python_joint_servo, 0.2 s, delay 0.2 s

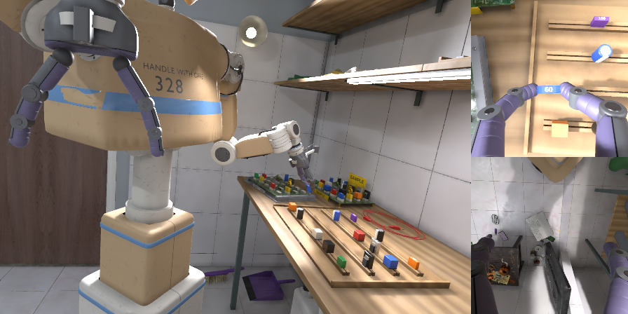R joints 150 59 -121 143 -81 34 129, 241 -343 1139, 0 0 -100, 77 64 0, 126, tips 0 -74 146, 0 74 147. L joints -7 12 19 122 68 -90 51, 289 538 912, 38 35 -86, 68 -73 1, 22, tips 0 19 145, 0 -20 146. Torso joints 590. Base. Camera 546 -554 1204, -47 86 -19, 86 49 11
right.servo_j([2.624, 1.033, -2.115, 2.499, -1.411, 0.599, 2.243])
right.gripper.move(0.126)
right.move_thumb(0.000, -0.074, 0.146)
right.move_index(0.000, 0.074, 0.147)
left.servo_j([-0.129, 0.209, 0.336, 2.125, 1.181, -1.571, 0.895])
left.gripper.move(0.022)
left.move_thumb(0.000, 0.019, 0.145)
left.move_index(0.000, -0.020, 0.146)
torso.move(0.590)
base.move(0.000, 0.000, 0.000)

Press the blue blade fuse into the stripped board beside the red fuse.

right.servo_j([2.622, 1.034, -2.116, 2.500, -1.410, 0.596, 2.244])
left.servo_j([-0.065, 0.034, 0.796, 2.155, 1.191, -1.607, 0.471])
left.gripper.move(0.007)
left.move_thumb(0.000, -0.010, 0.130)
left.move_index(0.000, 0.023, 0.120)
